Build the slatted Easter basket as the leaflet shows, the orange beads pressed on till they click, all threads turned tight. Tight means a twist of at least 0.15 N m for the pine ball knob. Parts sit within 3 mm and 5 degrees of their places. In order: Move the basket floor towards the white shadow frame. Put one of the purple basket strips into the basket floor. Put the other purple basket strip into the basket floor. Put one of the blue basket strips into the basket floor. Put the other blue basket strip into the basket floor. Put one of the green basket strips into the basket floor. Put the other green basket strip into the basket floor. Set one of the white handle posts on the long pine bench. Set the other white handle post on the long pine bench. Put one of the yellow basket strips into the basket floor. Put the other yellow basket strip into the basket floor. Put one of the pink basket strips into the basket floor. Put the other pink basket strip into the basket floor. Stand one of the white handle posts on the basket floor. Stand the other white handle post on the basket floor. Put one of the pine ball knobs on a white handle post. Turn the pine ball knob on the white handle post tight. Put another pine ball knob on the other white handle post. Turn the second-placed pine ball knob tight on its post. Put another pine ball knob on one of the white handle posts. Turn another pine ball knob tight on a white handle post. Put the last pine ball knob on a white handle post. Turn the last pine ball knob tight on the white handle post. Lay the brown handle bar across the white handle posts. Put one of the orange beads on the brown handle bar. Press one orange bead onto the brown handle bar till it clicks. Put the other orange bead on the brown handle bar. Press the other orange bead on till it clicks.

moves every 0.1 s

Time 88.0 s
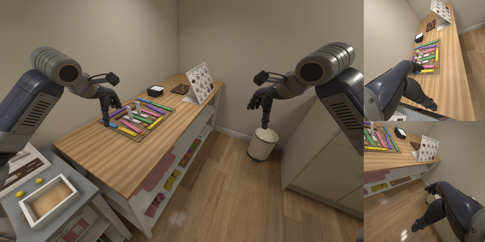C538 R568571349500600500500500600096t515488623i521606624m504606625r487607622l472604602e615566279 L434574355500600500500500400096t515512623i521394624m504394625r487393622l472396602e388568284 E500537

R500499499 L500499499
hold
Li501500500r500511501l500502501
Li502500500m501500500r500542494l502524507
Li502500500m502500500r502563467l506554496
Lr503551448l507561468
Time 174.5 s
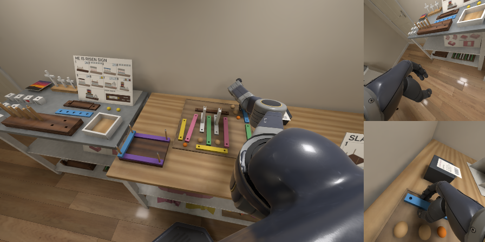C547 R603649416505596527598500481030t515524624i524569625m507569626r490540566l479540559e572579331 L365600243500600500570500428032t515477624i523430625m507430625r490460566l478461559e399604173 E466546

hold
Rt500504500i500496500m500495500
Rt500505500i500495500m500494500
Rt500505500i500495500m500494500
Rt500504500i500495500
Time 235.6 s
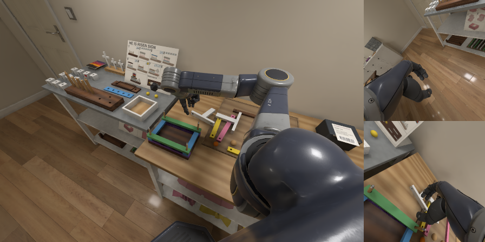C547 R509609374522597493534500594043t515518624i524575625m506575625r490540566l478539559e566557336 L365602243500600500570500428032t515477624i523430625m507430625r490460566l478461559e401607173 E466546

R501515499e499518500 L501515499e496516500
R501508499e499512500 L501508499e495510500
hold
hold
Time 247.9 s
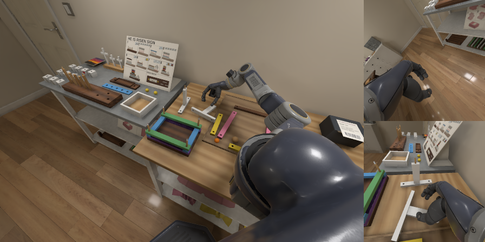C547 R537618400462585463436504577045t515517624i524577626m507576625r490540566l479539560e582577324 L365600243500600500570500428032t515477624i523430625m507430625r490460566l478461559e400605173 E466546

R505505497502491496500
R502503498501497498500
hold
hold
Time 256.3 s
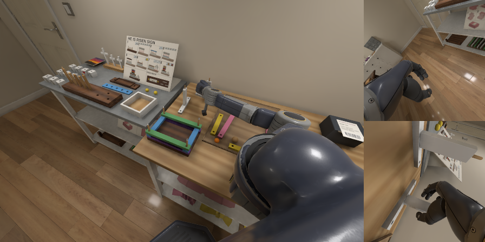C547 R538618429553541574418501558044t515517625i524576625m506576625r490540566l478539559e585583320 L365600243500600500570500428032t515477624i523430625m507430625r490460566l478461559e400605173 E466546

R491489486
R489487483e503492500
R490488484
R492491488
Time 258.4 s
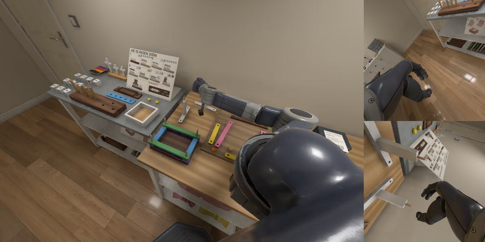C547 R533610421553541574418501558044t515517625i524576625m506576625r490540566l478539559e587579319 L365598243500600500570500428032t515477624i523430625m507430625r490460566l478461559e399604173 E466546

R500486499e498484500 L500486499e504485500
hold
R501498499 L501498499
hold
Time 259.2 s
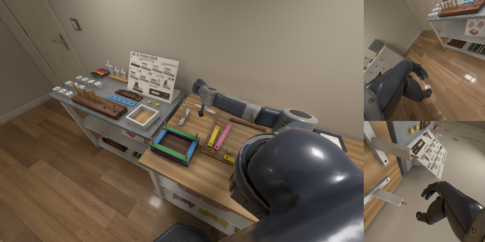C547 R533613420552544573418501558042t515518625i524576625m506575625r490540566l478539559e588579318 L365600243500600500570500428032t515477624i523430625m507430625r490460566l478461559e400605173 E466546

R507513472487498509500i500496500m500495500
R510519463482497512500t500503500i500496500m500496500
R511522458478496514500t500501499i500501500m500499500
R512524456477496514500t500508498i500497500m500497499r500500499l501501500e520467480
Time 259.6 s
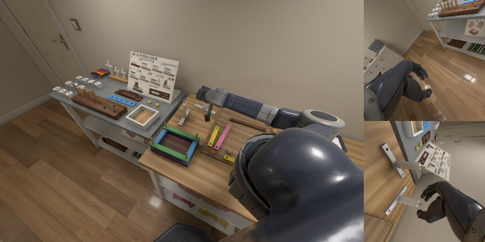C547 R536622405540569561416501554032t515524624i524571625m506570625r490540566l478539559e597573310 L365600243500600500570500428032t515477624i523430625m507430625r490460566l478461559e400605173 E466546

R512524457477497514500t500501500m500499500r500500501e516465482
R512525458476497514500t500504500m500497500r500501500e513476482
R512525457476497514500t501510498i499495499m500494499r500501498l500500498e511495480
R512525457476497514500t500498500i500500501m500501500r499500500l500500501
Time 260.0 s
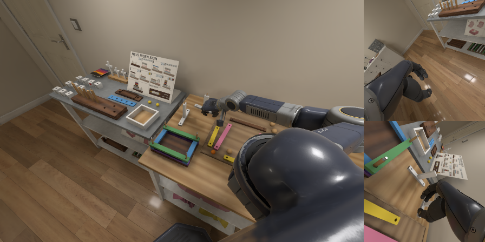C546 R540632388523590538413501550026t515528624i524569625m506567625r490540566l479539559e603564301 L365600243500600500570500428032t515477624i523430625m507430625r490460566l478461559e400605173 E466546

R511526458476496514500i500501501r500500501
R510526462478496513500m500504501l500500501
R507522471483497509500
R504518481489498506500
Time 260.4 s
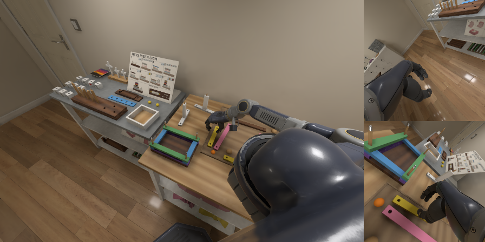C546 R544645368502600505411500545029t515525624i524569626m506569625r490541566l479539560e605575293 L365600243500600500570500428032t515477624i523430625m507430625r490460566l478461559e399605174 E466546

R502513490494499503500
R501508496e499501502 L500500499
R501504499e500498502
Re500500500
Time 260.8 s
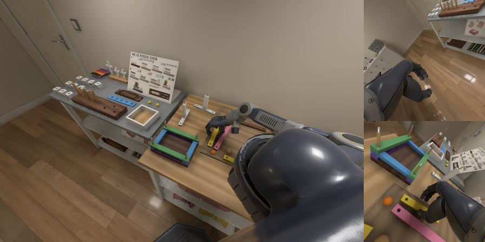C546 R544649366500600500410500544029t515525624i524569626m506569625r490541566l479539559e605577292 L365600243500600500570500428032t515477624i523430625m507430625r490460566l478461559e400605173 E466546

hold
hold
R500499499
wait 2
R500504499
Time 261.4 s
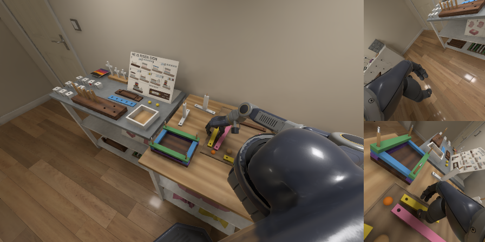C546 R544649366500600499410500544029t515525624i524569626m506569625r490541566l479539559e605577292 L365600243500600500570500428032t515477624i523430625m507430625r490460566l478461559e400605173 E466546

R500508499
R500511498501501500500
R500513498
R500511499
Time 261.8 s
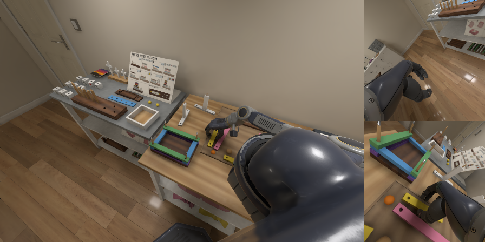C546 R544653365500600500411500545029t515525624i524569626m506569625r490541566l479539559e604580292 L365600243500600500570500428032t515477624i523430625m507430625r490460566l478461559e400605173 E466546

R500508499
R500506499
R500504499
hold
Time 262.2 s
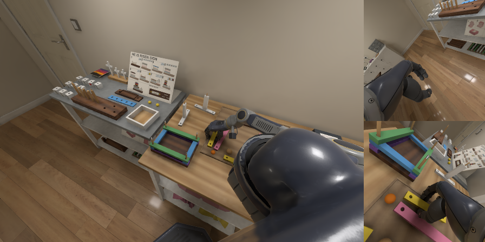C546 R544657365500600500411500545029t515525624i524569626m506569625r490541566l479539559e604582292 L365600243500600500570500428032t515477624i523430625m507430625r490460566l478461559e400605173 E466546

R501500499
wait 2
Rt500503500i500494499m500496500
Rt500504500m500495500
Ri500494500m500495500
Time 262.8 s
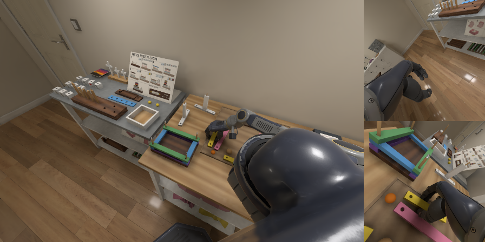C546 R544657365500600500411500545024t515527624i524565625m506566625r490541566l479539559e604582292 L365600243500600500570500428032t515477624i523430625m507430625r490460566l478461559e400605173 E466546

Rt500500501i500498500m500495500
Rt500498500i500501500m500495500
Rt500507499i500497499m500497499r500500499
Rt501517495i499493498m499495497r500500497l500500497
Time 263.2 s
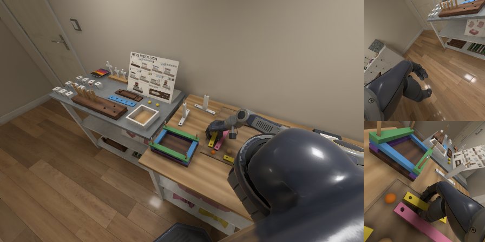C546 R544657365500600500411500545022t515526624i524564625m507562626r490541566l479539559e604582292 L365600243500600500570500428032t515477624i523430625m507430625r490460566l478461559e400605174 E466546

Rt502524493i498489497m499493496l501500497
R500499500t502521493m499491496r500500497
R500493499i499489497m500490496r500500497l501501498
R499485498l500500498e503489501
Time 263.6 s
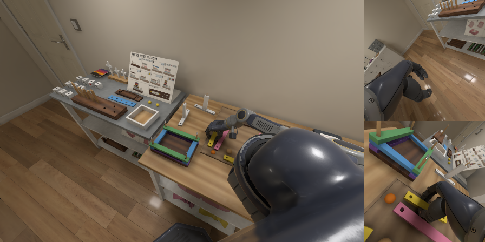C547 R544656365500600500411500545019t515529624i523563625m506563625r490540562l479540556e604582292 L365600243500600500570500428032t515477624i523430625m507430625r490460566l478461559e400605173 E466546

R496472496i499488496r500500497l500500498e506480499
R492459493r500500497l500500498e507474498
R489450491e507470497
R486447488r500501497l500501498e506466497
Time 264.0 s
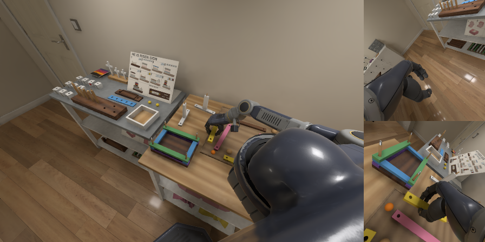C546 R541640363500600501411500545019t515529624i524562625m507563625r490540559l479540554e606571291 L365600243500600500570500428032t515477624i523430625m507430625r490460566l478461559e400605173 E466546

R480453483e503468499
R472464478e501474501
R464478472t503521494r499501499l500501499e498477505
R458491467500499500500e496478511
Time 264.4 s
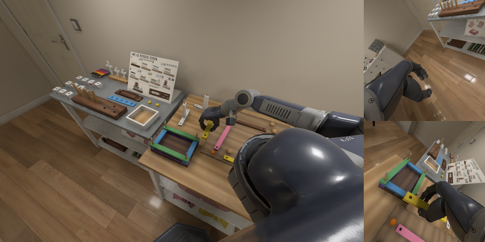C546 R529624354500600501411500545019t515529624i524562625m507563625r490541557l478541552e607558291 L365600243500600500570500428032t515477624i523430625m507430625r490460566l478461559e400605174 E466546

R457500466e494482516
R459504468t503521493r500501499e491486521
R468507474499500501500e490492521
R480508483e492497516
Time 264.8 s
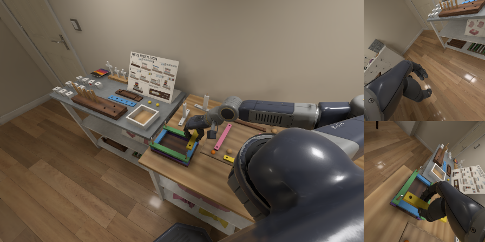C546 R512625341501600500410500544019t515529624i524562625m507563625r490542556l478542551e603552300 L365600243500600500570500428032t515477624i523430625m507430625r490460566l478461559e400605174 E466546

R491508491
R498506497
hold
hold
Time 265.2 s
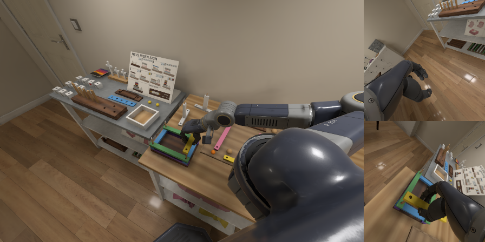C546 R509628339500600500410500544019t515529624i524562625m507563625r490543556l478542551e602552302 L365600243500600500570500428032t515477624i523430625m507430625r490460566l478461559e399605173 E466546

hold
hold
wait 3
R501501499499500501500
R502503498498501501500
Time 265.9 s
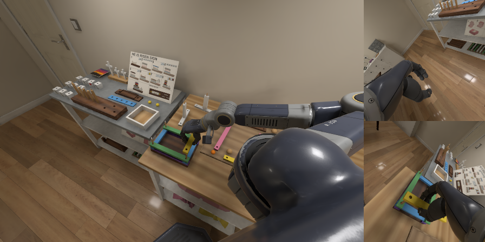C546 R509628339499600499410500544019t515529624i524562625m507563625r490543556l478542551e602553302 L365600243500600500570500428032t515477624i523430625m507430625r490460566l478461559e400605174 E466546

R502505498499502501500
R502506499
R501506499
R500505499
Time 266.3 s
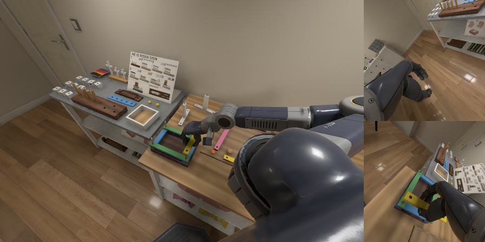C546 R510631338499600498411500546019t515529624i524562625m507563625r490543556l478542551e603555302 L365600243500600500570500428032t515477624i523430625m507430625r490460566l478461559e400605174 E466546

R500504498501500499500
R500503499502500499500
R500501499
hold
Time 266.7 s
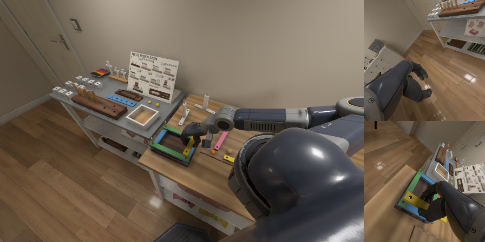C546 R509632338499600500411500546019t515529624i524562625m507563625r490543556l478542551e603556302 L365600243500600500570500428032t515477624i523430625m507430625r490460566l478461559e400605174 E466546

hold
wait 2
R501502499t504528489i497485494m499487494
R501506499t505530488i497484494m499486494
R501514499
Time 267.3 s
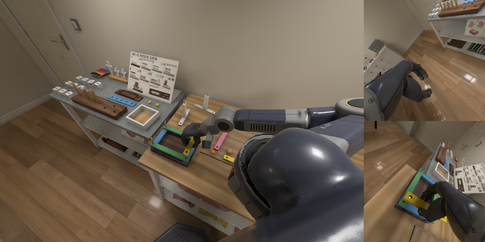C546 R509634338499600500411500546018t515529624i524562625m507563625r490543556l478542551e603557302 L365600243500600500570500428032t515477624i523430625m507430625r490460566l478461559e400605174 E466546

R500519499
R500520499e498512504
R501518499e498510503
R501512499e499509501
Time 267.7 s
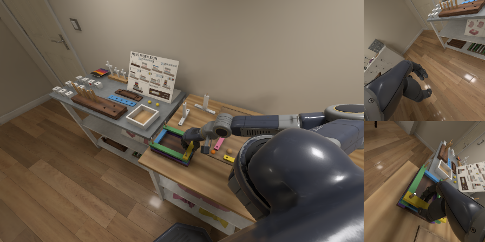C547 R509642338499600500411500546018t516529624i524562625m507563625r490543556l478542551e602563303 L365600243500600500570500428032t515477624i523430625m507430625r490460566l478461559e400605173 E466546

R500506499e499506501
Re500504500
R501500500
hold
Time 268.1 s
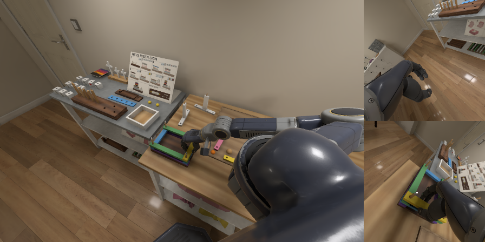C546 R509644338499600500411499546018t516529624i524562625m507563625r490543556l478542551e602564303 L365600243500600500570500428032t515477624i523430625m507430625r490460566l478461559e400605174 E466546

hold
hold
Re502515493
Re504528486
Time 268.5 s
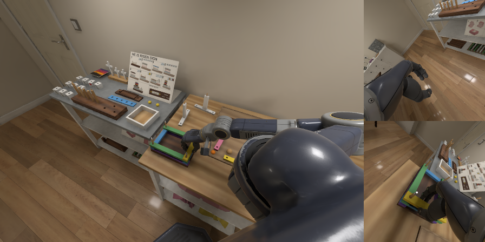C546 R510644338499600500411500545018t516529624i524562625m507562625r490543556l478542551e603567302 L365600243500600500570500428032t515477624i523430625m507430625r490460566l478461559e400605174 E466546

Re502535483
Re501535482
Re498534483
Re496534483
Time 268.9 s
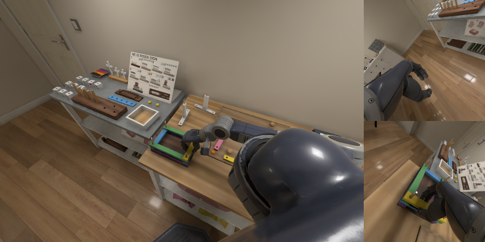C546 R509644338499600500411499546018t516529624i524562625m507563625r490543556l478542551e603581294 L365600243500600500570500428032t515477624i523430625m507430625r490460566l478461559e400605174 E466546

Re496524488
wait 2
Rt502520493i498489496m499491496
Rt500505499i500497499m500498499
Rt500499500i500501500m500501500
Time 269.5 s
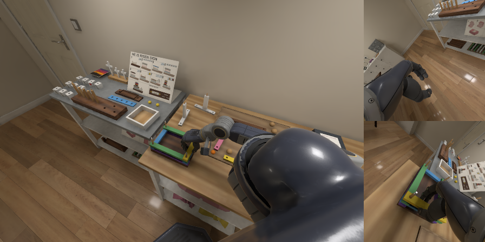C546 R509644338499600500411500546019t516529624i524562625m506563625r490543556l478542551e602587291 L365600243500600500570500428032t515477624i523430625m507430625r490460566l478461559e400605174 E466546

Rt500498500i500503500m500502500
Rt500497500i500504500m500503500
Rt500496500i500505500m500505500r500500501l500500501
Rt500497500r500500503
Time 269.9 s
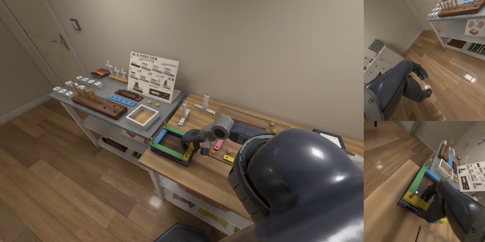C546 R510644338500600500411500546027t515525624i524567625m507566625r490543556l478542551e602587291 L365600243500600500570500428032t515477624i523430625m507430625r490460566l478461559e400605174 E466546

Rt500499500r500499503l501498505
Rr500498507l500499503
Rt500501500
R501498499r500500504l501498503
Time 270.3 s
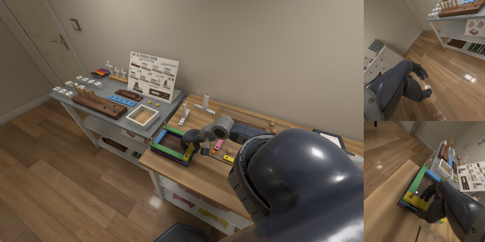C546 R509644338499600500411500546030t515524624i524569625m507569625r490540563l478540555e602587291 L365600243500600500570500428032t515477624i523430625m507430625r490460566l478461559e400605174 E466546

R502493500500499500500r500500502l501499504
R505487502500497500500r500500502l501499503
R514478507500493500500l500500502
R524472512500488500500
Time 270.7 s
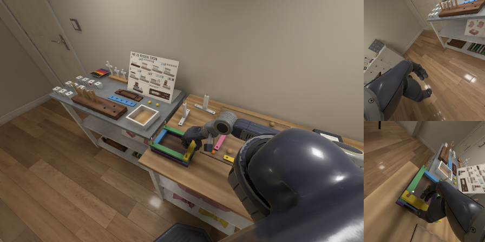C546 R512638340500600500409500541030t515525624i524569625m507569625r490541566l479539559e604582292 L365600243500600500570500428032t515477624i523430625m507430625r490460566l478461559e400605174 E466546

R534469517500481500500
R541471518500476500500
R547477515500471500500
R552484509500467500500
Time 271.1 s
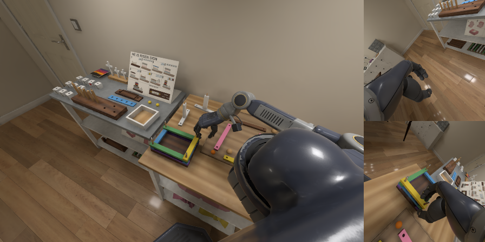C546 R530626347500600500400500507030t515525624i524569625m507569625r490541566l479539559e606576290 L365600243500600500570500428032t515477624i523430625m507430625r490460566l478461559e400605174 E466546

R554491502499463500500
R555498494499460499500e498492510
R554504485500460499500e500489506
R549511477500462499500e501493501
